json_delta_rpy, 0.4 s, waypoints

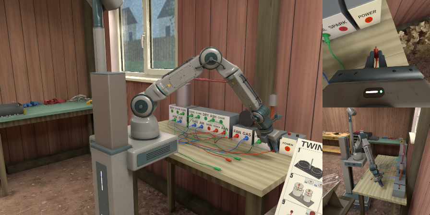R 488 -485 64, 46 -19 -87, -36 -93 1, 12. Base. Camera -765 -890 522, 71 67 -19, 68 -73 -2

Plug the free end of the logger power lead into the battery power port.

{"arm": {"position": {"x": 44.8, "y": -19.3, "z": -18.1}, "rotation": {"roll": 0.2, "pitch": -0.4, "yaw": 14.3}, "grip": 0.07}}
